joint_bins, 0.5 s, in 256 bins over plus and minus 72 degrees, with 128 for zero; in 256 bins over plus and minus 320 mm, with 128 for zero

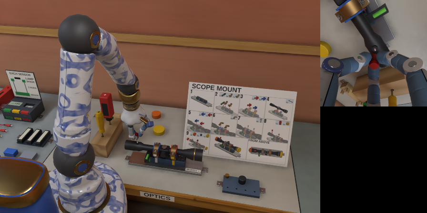R joints 40 9 27 138 -7 26 -126, 379 -74 146, 13 -1 -99, -47 88 -7, 9, tips 0 -12 146, 11 6 146, -10 6 147. Torso joints 577. Base. Camera -491 -384 915, 80 19 -57, 22 -98 -3

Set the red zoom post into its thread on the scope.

126 131 127 129 125 125 130 0 128 128 128 128 128 128 128 128 128 128 128 128 128
